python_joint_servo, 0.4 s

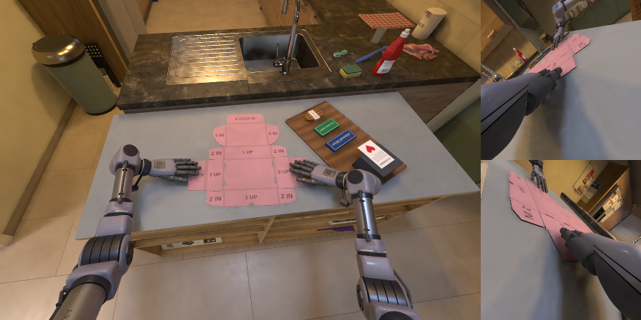R joints 22 20 78 61 -73 -60, 580 -291 804, 14 18 -97, 58 78 23, 31, tips 55 104 74, 30 144 95, 5 156 99, -20 146 96, -44 120 88. L joints 40 15 50 62 -88 -88, 599 267 803, 6 -23 -97, -22 95 -23, 31, tips 56 -104 74, 30 -144 95, 5 -156 99, -20 -146 96, -44 -119 89. Torso joints 451. Base. Head 0 58. Camera 231 0 1550, 53 0 -85, 0 -100 0
right.servo_j([0.376, 0.341, 1.361, 1.065, -1.266, -1.049])
right.gripper.move(0.031)
right.move_thumb(0.055, 0.104, 0.074)
right.move_index(0.030, 0.144, 0.095)
right.move_middle(0.005, 0.156, 0.099)
right.move_ring(-0.020, 0.146, 0.096)
right.move_little(-0.044, 0.120, 0.088)
left.servo_j([0.703, 0.270, 0.865, 1.084, -1.534, -1.529])
left.gripper.move(0.031)
left.move_thumb(0.056, -0.104, 0.074)
left.move_index(0.030, -0.144, 0.095)
left.move_middle(0.005, -0.156, 0.099)
left.move_ring(-0.020, -0.146, 0.096)
left.move_little(-0.044, -0.119, 0.089)
torso.move(0.451)
base.move(0.000, 0.000, 0.000)
head.move(0.000, 1.013)

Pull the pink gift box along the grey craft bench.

right.servo_j([0.182, 0.369, 1.618, 1.060, -1.273, -0.956])
right.gripper.move(0.027)
right.move_index(0.030, 0.142, 0.098)
right.move_middle(0.005, 0.150, 0.106)
right.move_ring(-0.020, 0.143, 0.099)
right.move_little(-0.044, 0.122, 0.085)
left.servo_j([0.375, 0.372, 1.355, 1.190, -1.555, -1.321])
left.gripper.move(0.016)
left.move_index(0.030, -0.141, 0.098)
left.move_middle(0.005, -0.149, 0.107)
left.move_ring(-0.020, -0.143, 0.099)
left.move_little(-0.044, -0.122, 0.086)
